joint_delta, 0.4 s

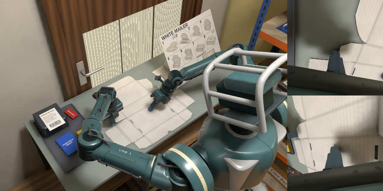R joints 95 34 -113 99 -84 36 -121, 493 -32 17, 19 52 -83, 11 -85 -51, 0. L joints 92 34 -102 81 93 -72 47, 547 164 18, 8 -9 -99, 0 -100 9, 0. Torso joints 392. Base. Camera -204 578 1059, 54 -44 -72, -62 -78 1

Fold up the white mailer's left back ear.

R481485489480494496497501 L498515539498545506469500 T499
